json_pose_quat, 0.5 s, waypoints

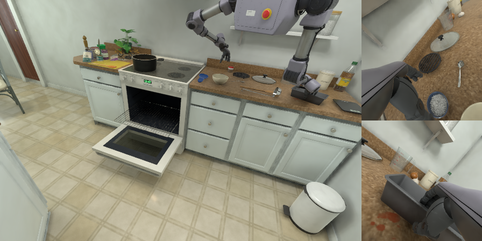R 576 -236 961, 42 6 -91, 90 14 42, 29, tips 15 24 124, 22 68 125, 5 68 125, -13 69 122, -33 69 109. L 361 463 1093, 0 0 -100, -100 0 0, 96, tips 15 12 123, 26 -105 124, 5 -106 125, -16 -106 122, -40 -102 103. Base. Camera -1018 -540 1472, 55 63 -55, 78 -63 7
{"right": {"position": [0.576, -0.236, 0.961], "rotation": [0.141, 0.637, 0.740, 0.163], "gripper": 0.029, "thumb": [0.015, 0.024, 0.124], "index": [0.022, 0.068, 0.125], "middle": [0.005, 0.068, 0.125], "ring": [-0.013, 0.069, 0.122], "little": [-0.033, 0.069, 0.109]}, "left": {"position": [0.361, 0.463, 1.093], "rotation": [0.000, -0.707, 0.707, 0.000], "gripper": 0.096, "thumb": [0.015, 0.012, 0.123], "index": [0.026, -0.105, 0.124], "middle": [0.005, -0.106, 0.125], "ring": [-0.016, -0.106, 0.122], "little": [-0.040, -0.102, 0.103]}, "base": [0.000, 0.000, 0.000]}

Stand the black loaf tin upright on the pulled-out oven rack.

{"right": {"position": [0.577, -0.236, 0.958], "gripper": 0.012, "thumb": [0.015, 0.032, 0.124], "index": [0.021, 0.058, 0.126], "middle": [0.005, 0.059, 0.125], "ring": [-0.012, 0.059, 0.122], "little": [-0.031, 0.059, 0.109]}}
